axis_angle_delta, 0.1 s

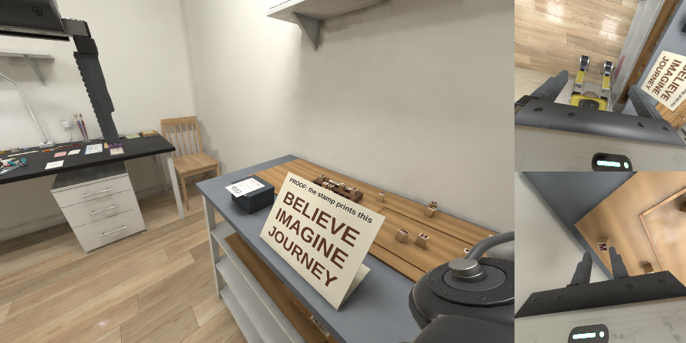R -95 -804 75, -8 -20 -98, 37 90 -21, 32. L 341 5 356, 0 0 -100, 0 -100 0, 110. Base. Camera 112 -57 397, 71 -56 -43, -62 -78 0

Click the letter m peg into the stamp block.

right position: -0.1 0.0 -0.8
base: 0.0 0.0 0.0
